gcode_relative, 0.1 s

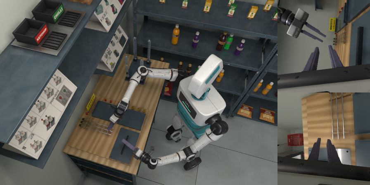R 688 -170 171, 47 1 -88, -75 -51 -41, 22. L 635 -22 167, 41 -91 -5, -25 -6 -97, 34. Base. Camera 795 567 1727, -24 -50 -83, -90 44 -1

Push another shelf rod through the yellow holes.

T1 G91 G1 X3.1 Y-19.9 Z-10.5 A-1.5 B0.2 C1.4 S22.0
